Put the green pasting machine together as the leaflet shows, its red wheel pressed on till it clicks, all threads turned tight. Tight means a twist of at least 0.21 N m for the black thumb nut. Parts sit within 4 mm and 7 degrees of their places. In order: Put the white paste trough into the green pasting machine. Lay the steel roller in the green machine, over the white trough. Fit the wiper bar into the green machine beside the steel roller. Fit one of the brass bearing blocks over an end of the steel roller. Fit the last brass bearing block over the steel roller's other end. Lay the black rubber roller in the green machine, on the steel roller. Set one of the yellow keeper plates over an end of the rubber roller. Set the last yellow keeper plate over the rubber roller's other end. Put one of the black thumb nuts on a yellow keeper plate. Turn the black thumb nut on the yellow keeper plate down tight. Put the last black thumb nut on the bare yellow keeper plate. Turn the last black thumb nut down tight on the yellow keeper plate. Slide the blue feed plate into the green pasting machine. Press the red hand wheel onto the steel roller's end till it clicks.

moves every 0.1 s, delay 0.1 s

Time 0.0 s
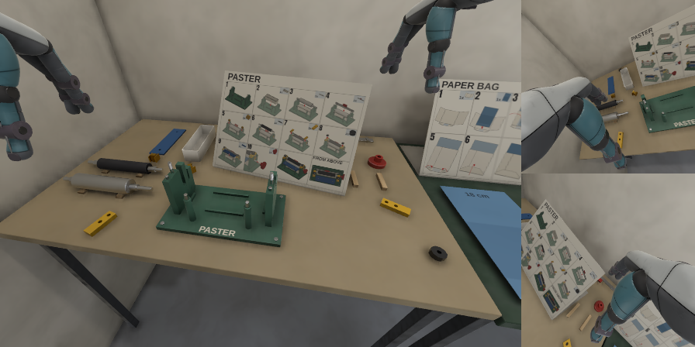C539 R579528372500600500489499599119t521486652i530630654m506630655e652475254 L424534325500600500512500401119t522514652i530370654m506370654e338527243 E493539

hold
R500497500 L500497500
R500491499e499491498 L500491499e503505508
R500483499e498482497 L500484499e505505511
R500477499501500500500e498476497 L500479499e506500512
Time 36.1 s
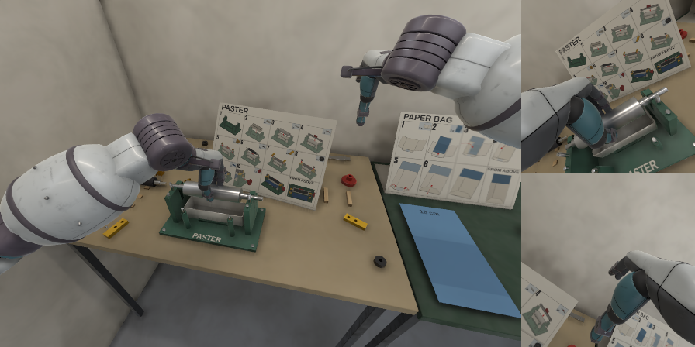C539 R569548395512587548520450584119t521486652i530630654m506630655e654540286 L466606366500600500480500402036t522470653i530414655m506413655e369586279 E493539

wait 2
L500507500
L500517500
L500522499
L500519499
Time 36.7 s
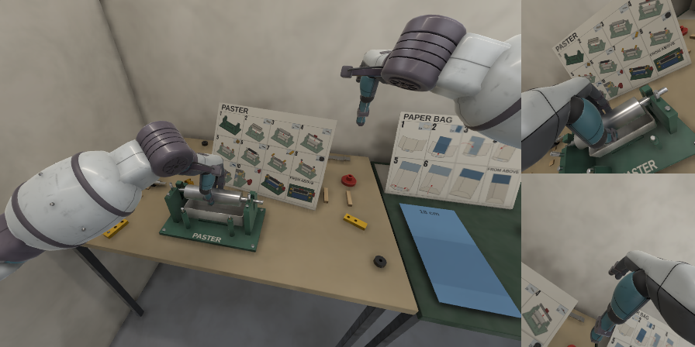C539 R569548395512587548520450584119t521486652i530630654m506630655e654540286 L466611366500600500480500402036t522470653i530414655m506413655e369588278 E493539

L500514499e499504496
L501510499e499502497
L500504500e500501499
hold
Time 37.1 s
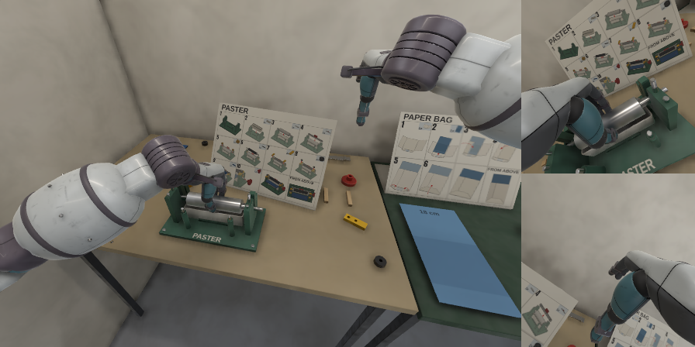C539 R569548395512587548520450584119t521486652i530630654m506630655e654540286 L466618366500600500480500402036t522470653i530414655m506413655e369590276 E493539

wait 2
L500499499t502478494i500515496m500508497
Lt501500500i500501500m500501500
Lt500501500i500499500m500499500
hold
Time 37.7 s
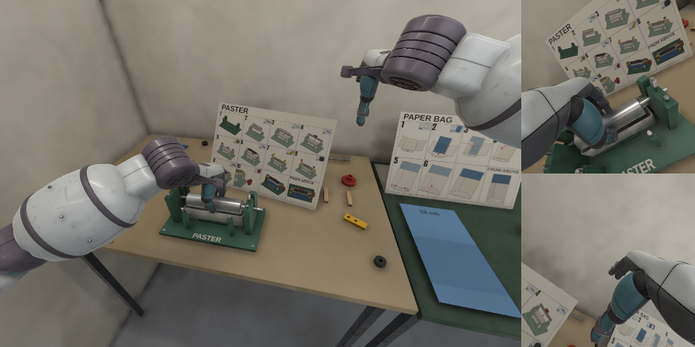C539 R569548395512587548520450584119t521486652i530630654m506630655e654540286 L465618366500600501480500402039t522472653i530413655m506413655e369591276 E493539

L501500500t500500499i500499500m500499500
hold
Lt500504500i500496500m500495500
Lt500508500i500491500m500492500
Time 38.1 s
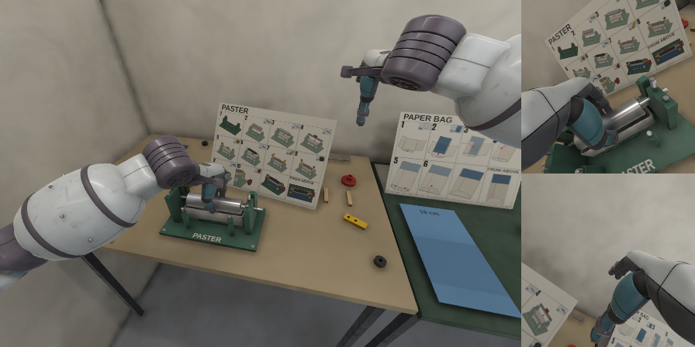C539 R569548395512587548520450584119t521486652i530630654m506630655e654540286 L466618366500600500480500402042t522474653i530411655m506411655e369591276 E493539

Lt499510500i500491499m500491499
Lt499505500i500495500m500496500
Li499500500m500499500
Lt500499500m500501500
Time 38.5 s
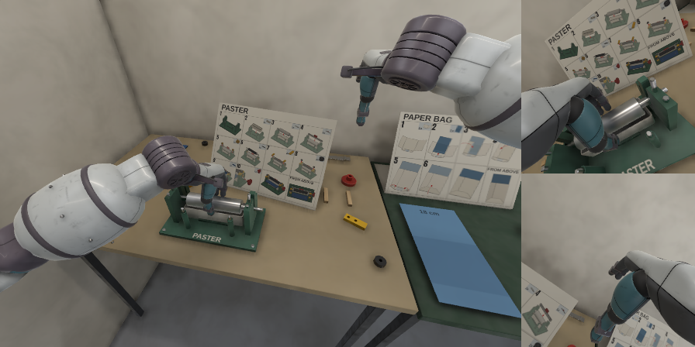C539 R569548395512587548520450584119t521486652i530630654m506630655e654540286 L466618366500600500480500402059t522482653i530402655m506403655e369591276 E493539

L500494500i500501500
L500483500t500499500
L500472500
L500466500e500483510
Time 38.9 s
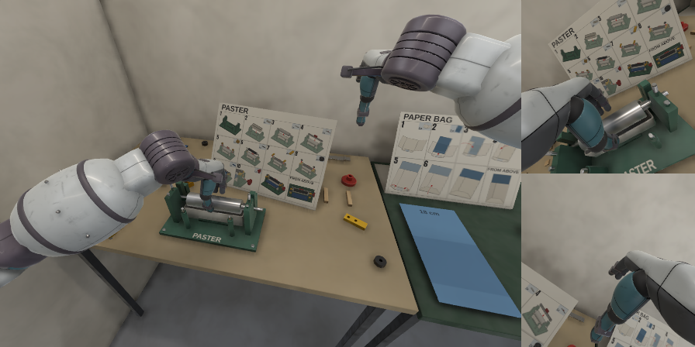C539 R569548395512587548520450584119t521486652i530630654m506630655e654540286 L466613366500600501480500402057t522481653i530404655m506403655e369589277 E493539

L500459500e500479513
L499451500e502477515
L500448500e503477516
L500447500e504475517
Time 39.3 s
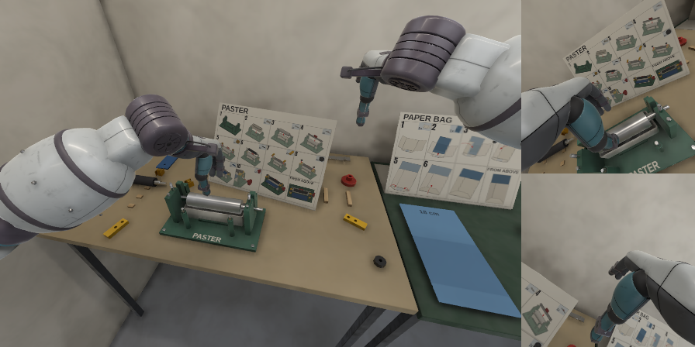C539 R569548395512587548520450584119t521486652i530630654m506630655e654540286 L465594366500600501480501402057t522481653i530404655m506403655e369582282 E493539

L500464500
L500492500
L500508501
L499508501
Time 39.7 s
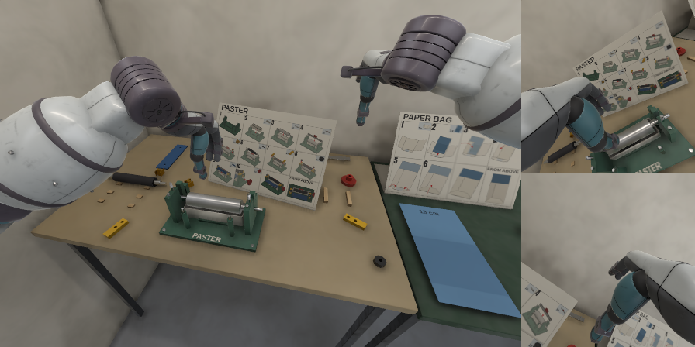C539 R569548395512587548520450584119t521486652i530630654m506630655e654540287 L466584366500600500480500402057t522481653i530404655m506403655e370575287 E493539

hold
hold
hold
E493501
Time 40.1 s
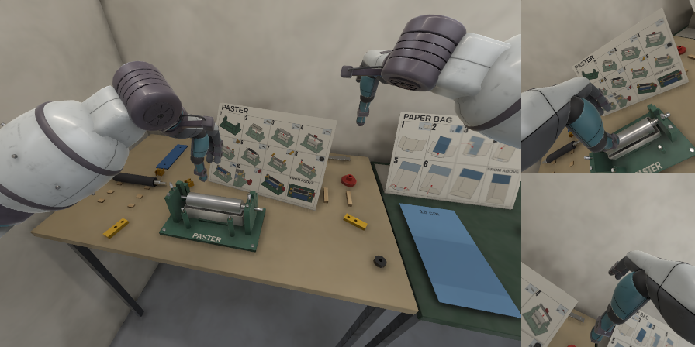C539 R569548395512587548520450584119t521486652i530630654m506630655e654540286 L465585366500600500480500402057t522481653i530404655m506403655e370576286 E493539

L500500500 E472505
E441511
E407517
E378521
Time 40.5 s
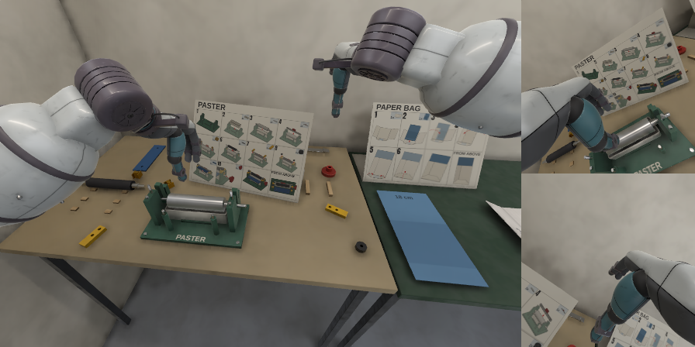C540 R544548403505587550508450586119t521486652i530630654m506630655e645539308 L446584360500600500494500400057t522481653i530404655m506403655e363575267 E485540

E360524
E355525
E363525
E382521
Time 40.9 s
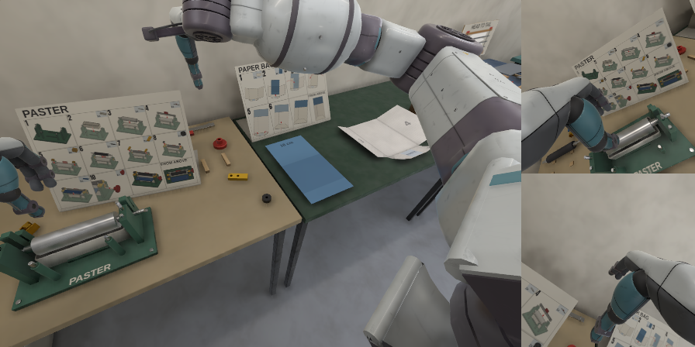C546 R441546399477587544459450576119t521486652i530630654m506630655e578537375 L383582309499600500550500413057t522481653i530404655m506403655e365573186 E452546

E413516
E448509
hold
hold
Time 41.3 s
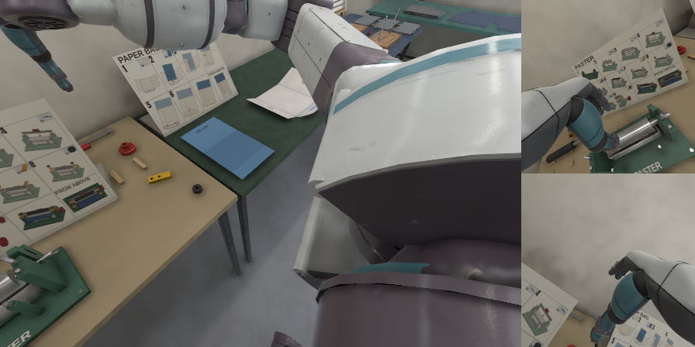C550 R385544368462587533434450557119t521486652i530630654m506630655e521536393 L363581263499600500577500437057t522481653i530404655m506403655e390572141 E431550

hold
hold
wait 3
B500498500
B499495500
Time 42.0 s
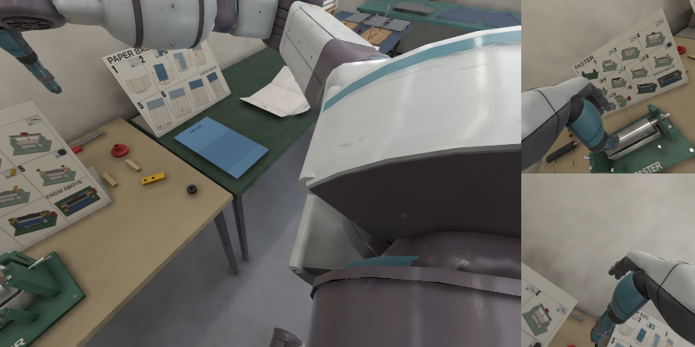C550 R383544366462587532433450555119t521486652i530630654m506630655e518536394 L362581261499600500578500438057t522481653i530404655m506403655e391572139 E430550

B498492500
B498489500
B497486500
B497482500
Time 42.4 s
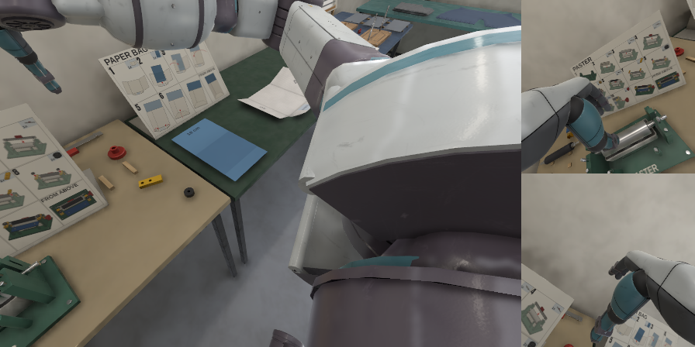C550 R383544366462587532433450555119t521486652i530630654m506630655e518536393 L362581261500600500578500438057t522481653i530404655m506403655e391572139 E430550

B496479500
B496477500
B495475500
B495472500
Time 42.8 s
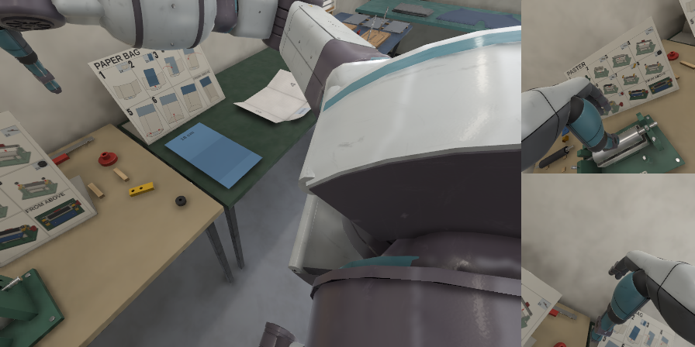C550 R383544366462587532433450555119t521486652i530630654m506630655e517536393 L362581261500600500578500438057t522481653i530404655m506403655e391572138 E430550

B494470500
B494468500
B494466499
B493464499
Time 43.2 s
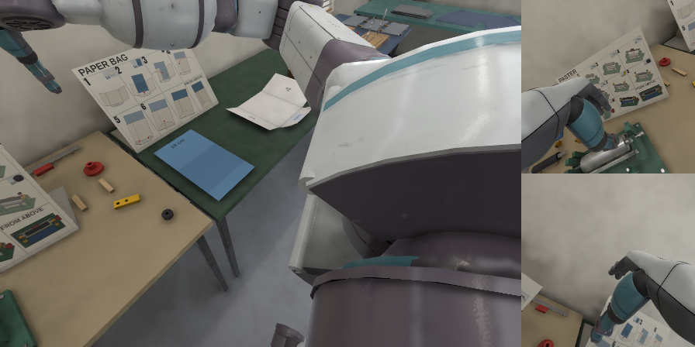C550 R383544366462587532433450555119t521486652i530630654m506630655e517536392 L362581261500600500578500438057t522481653i530404655m506403655e391572138 E430550

B493463500
B493462500
B493461500
B493460500
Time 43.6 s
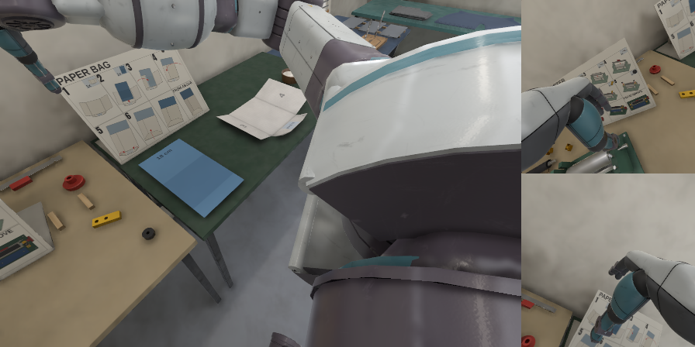C550 R383544366462587532433450555119t521486652i530630654m506630655e517536392 L362581261499600500578500438057t522481653i530404655m506403655e390572137 E430550

B493460500
B492460500
B492460500
B493461500
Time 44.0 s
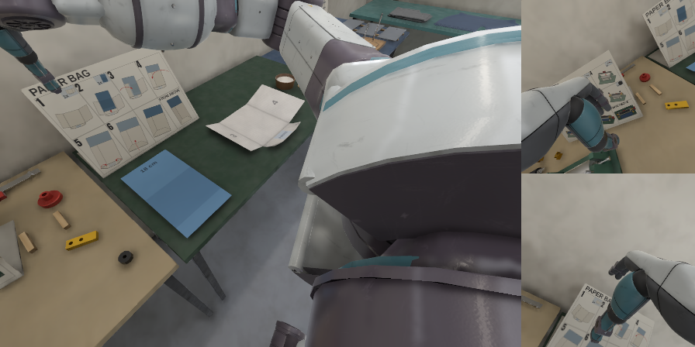C550 R383544366462587532433450555119t521486652i530630654m506630655e517536392 L362581261500600500578500438057t522481653i530404655m506403655e390572137 E430550

B493462500
B493463500
B493464500
B493465500
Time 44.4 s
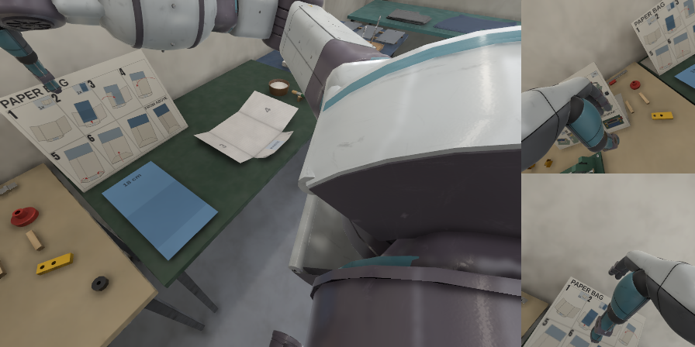C550 R383544366462587532433450555119t521486652i530630654m506630655e517536392 L362581261499600500578500438057t522481653i530404655m506403655e391572137 E430550

B494466500
B494469500
B495471500
B495473500
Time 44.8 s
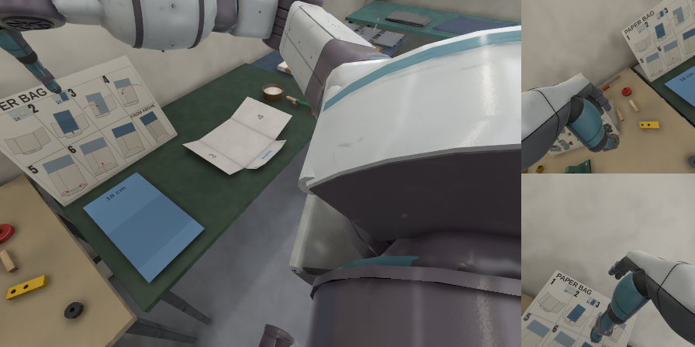C550 R383544366462587532433450555119t521486652i530630654m506630655e517536392 L362581260499600500578500438057t522481653i530404655m506403655e390572137 E430550

B495476500
B496479499
B497482499
B497484500
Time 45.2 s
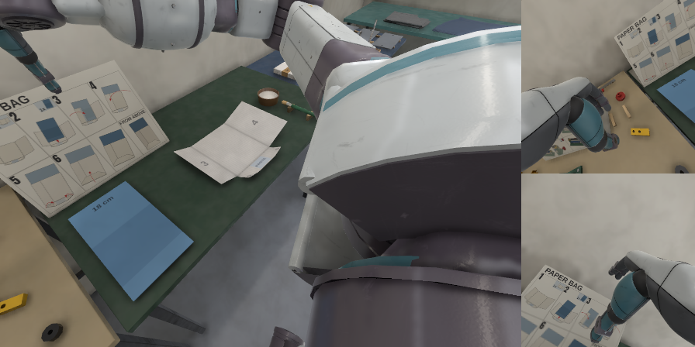C550 R383544366462587532433450555119t521486652i530630654m506630655e517536393 L362581261499600500578500438057t522481653i530404655m506403655e391572138 E430550

B497487501
B498491500
B499494500
hold
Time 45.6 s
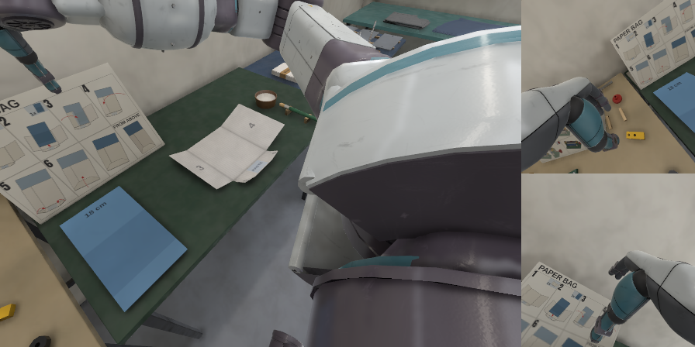C550 R383544366462587532433450555119t521486652i530630654m506630655e518536393 L362581260499600500578500438057t522481653i530404655m506403655e391572139 E430550

hold
hold
hold
hold
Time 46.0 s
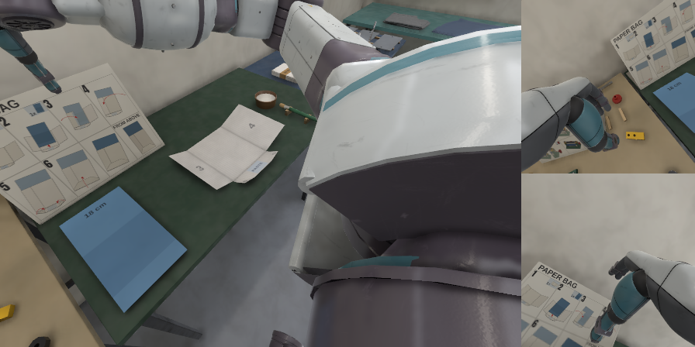C550 R383544366462587532433450555119t521486652i530630654m506630655e518536394 L362581261500600500578500438057t522481653i530404655m506403655e392572139 E430550

hold
E510499
E531497
E562493
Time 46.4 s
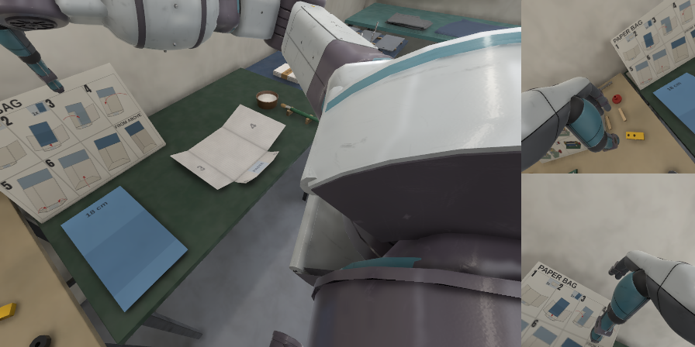C550 R385544368462587533434450557119t521486652i530630654m506630655e521536393 L363581263499600500577500437057t522481653i530404655m506403655e390572141 E431550

E594489
E622486
E643483
E654482
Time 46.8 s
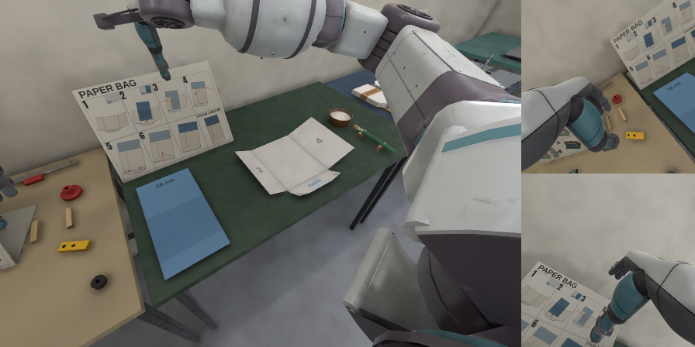C547 R448545402478587545462450578119t521486652i530630654m506630655e583537372 L386582314499600500546500411057t522481653i530404655m506403655e363573191 E454547

E655482
E645483
E626486
E599489
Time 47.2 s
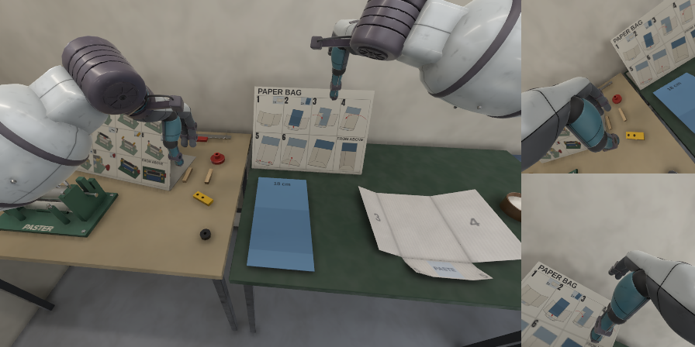C543 R562547398510587549517450585119t521486652i530630654m506630655e652538293 L460583366500600500483500401057t522481653i530404655m506403655e368574282 E491543

E565493
hold
hold
hold
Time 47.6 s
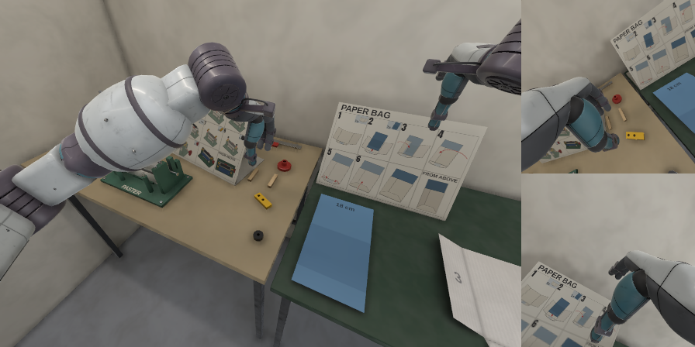C541 R607547374523587544540450577119t521486652i530630654m506630655e664539248 L500584371500600500456500410057t522481653i530404655m506403655e388575317 E508541

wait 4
Lt500501500i500498500m500502499
Lt500509502i498489502m500516492
Lt500521501i495477501m501535471
Lt500526500i493475499m502536454
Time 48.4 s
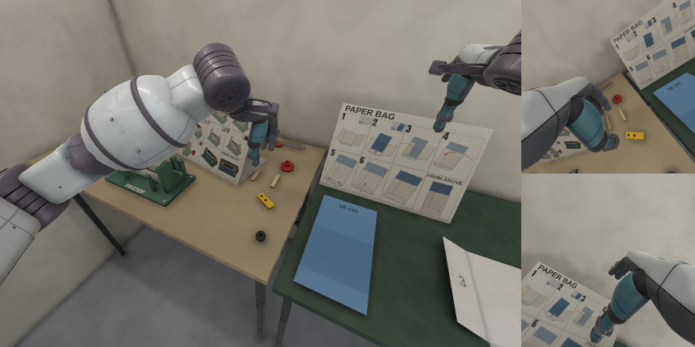C541 R608547373523587544540450577119t521486652i530630654m506630655e664539247 L501584371500600500456500410058t521483654i530401655m506408653e388575318 E508541

Lt500524497i493478496m502524451
Lt500515497m501507471
Lm501504488
Lm501502493
